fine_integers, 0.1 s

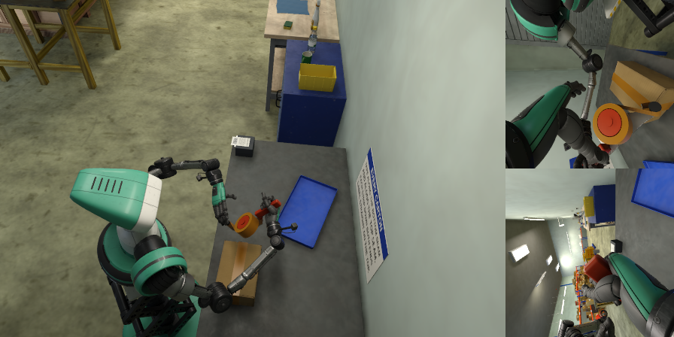R 565 -68 1182, -16 83 54, 76 45 -47, 0, tips 17 38 124, 20 36 75, 5 34 75, -8 28 72, -23 26 71. L 404 -43 1140, 46 -53 -71, 75 66 -1, 96, tips 16 24 115, 21 -120 115, 4 -121 116, -12 -122 112, -29 -118 91. Base. Camera 2 -822 2457, 36 54 -76, 86 -52 3
56501,-6798,118225,-8540,-5633,-7246,0,1722,3785,12406,2009,3588,7510,528,3381,7453,-827,2827,7178,-2345,2608,7096,40370,-4266,113961,9808,21936,-4094,9600,1580,2393,11532,2101,-12047,11453,409,-12145,11587,-1233,-12172,11244,-2876,-11794,9140,0,0,0

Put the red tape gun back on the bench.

56537,-6796,118283,-8612,-5551,-7181,0,1787,5946,11760,2020,3493,7021,536,3294,6990,-847,2886,6612,-2441,2319,6105,41748,-5464,111327,9849,21880,-3960,9600,1542,2737,11411,2089,-12069,11465,410,-12148,11580,-1238,-12207,11209,-2899,-11853,9103,-4,-12,-2
